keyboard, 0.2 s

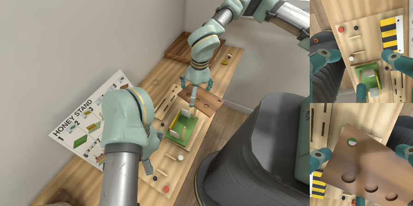R 124 487 405, 0 100 0, 69 0 -72, 110, tips 0 -58 147, 57 31 147, -58 31 147. L -69 438 135, 0 100 0, -96 0 27, 70, tips 0 43 147, 37 -21 147, -37 -21 147. Base. Camera 728, -8 80 59, 100 10 0

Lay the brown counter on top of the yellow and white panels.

R> a5 f1 s8 e14 x14 L> x1
